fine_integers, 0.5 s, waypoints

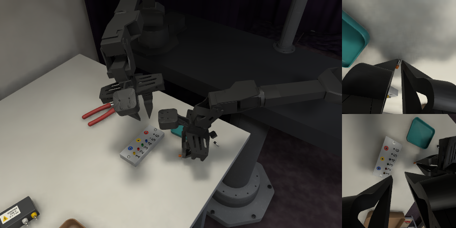R 501 -154 939, -7 21 -97, -64 74 21, 23. L 462 -51 815, 21 -26 -94, 80 60 2, 8. Camera 846 181 1433, -57 -41 -71, -58 82 -1
50062,-15386,93940,-10738,29249,3570,2345,46217,-5055,81469,12668,25199,-1977,790

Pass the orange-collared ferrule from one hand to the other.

49851,-15159,93414,-10667,29262,4536,2345,45957,-5062,81714,12733,25291,-1954,0
